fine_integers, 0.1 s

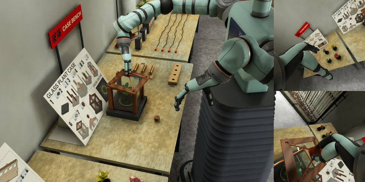R 526 -77 265, 0 1 -100, 2 100 1, 27, tips 14 19 105, 17 59 105, 3 59 106. L 354 407 452, 0 0 -100, -100 0 0, 81, tips 13 10 103, 18 -89 104, 3 -89 105. Base. Camera 560 1046 1007, -5 -79 -61, -100 8 -2
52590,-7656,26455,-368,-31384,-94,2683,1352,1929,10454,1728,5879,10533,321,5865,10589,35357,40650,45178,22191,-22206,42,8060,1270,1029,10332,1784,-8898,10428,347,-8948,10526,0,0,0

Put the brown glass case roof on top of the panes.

53434,-10837,26601,1840,-31320,-80,1210,1341,3524,10054,1727,4879,10234,359,5214,10375,35343,40629,45187,22192,-22205,32,8060,1270,1029,10332,1784,-8899,10428,347,-8948,10526,-1,0,0
